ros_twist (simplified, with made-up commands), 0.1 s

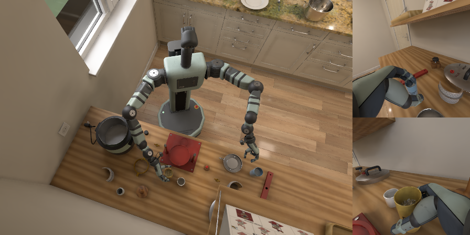R 673 -221 62, 24 78 -58, 96 -29 0, 81, tips 13 -8 104, 17 87 105, 3 87 105, -10 87 102. L 691 281 219, 49 -38 -79, -62 -78 -1, 32, tips 12 -17 104, 20 -61 105, 5 -61 105, -8 -34 56. Base. Camera 868 -203 1527, -37 6 -93, 17 98 0

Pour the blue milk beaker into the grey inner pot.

right_twist: {linear: {x: 0.000, y: 0.000, z: 0.000}, angular: {x: 0.00, y: 0.00, z: 0.00}}
right_gripper: {position: 0.076}
right_thumb: {thumb_x: 0.000, thumb_y: 0.034, thumb_z: 0.005}
right_index: {index_x: 0.000, index_y: -0.029, index_z: 0.007}
right_middle: {middle_x: 0.000, middle_y: -0.028, middle_z: 0.000}
right_ring: {ring_x: 0.000, ring_y: -0.025, ring_z: 0.000}
left_twist: {linear: {x: 0.000, y: 0.000, z: 0.000}, angular: {x: 0.00, y: 0.00, z: 0.00}}
left_gripper: {position: 0.031}
left_thumb: {thumb_x: 0.000, thumb_y: 0.000, thumb_z: 0.000}
left_index: {index_x: 0.000, index_y: 0.000, index_z: 0.000}
left_middle: {middle_x: 0.000, middle_y: 0.000, middle_z: 0.000}
left_ring: {ring_x: 0.000, ring_y: 0.000, ring_z: 0.000}
cmd_vel: {linear: {x: 0.000, y: 0.000}, angular: {z: 0.00}}
